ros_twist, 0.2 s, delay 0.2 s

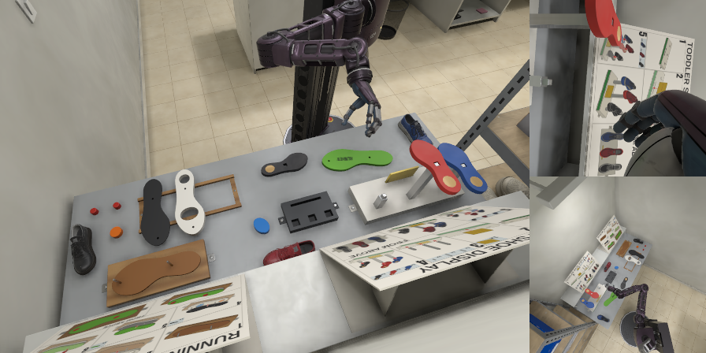R 327 -530 1060, 5 -75 -66, 99 -4 12, 62, tips 13 2 104, 18 77 105, 3 76 105, -10 77 102, -23 77 91. Base. Camera 488 -1078 1640, -37 39 -84, 77 64 -4

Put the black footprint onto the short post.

twist: {linear: {x: -0.128, y: -0.065, z: -0.143}, angular: {x: 0.24, y: 0.10, z: -0.68}}
gripper: {position: 0.062}
thumb: {thumb_x: 0.000, thumb_y: 0.000, thumb_z: 0.000}
index: {index_x: 0.000, index_y: 0.000, index_z: 0.000}
middle: {middle_x: 0.000, middle_y: 0.000, middle_z: 0.000}
ring: {ring_x: 0.000, ring_y: 0.000, ring_z: 0.000}
little: {little_x: 0.000, little_y: 0.000, little_z: 0.000}
cmd_vel: {linear: {x: 0.000, y: 0.000}, angular: {z: 0.00}}
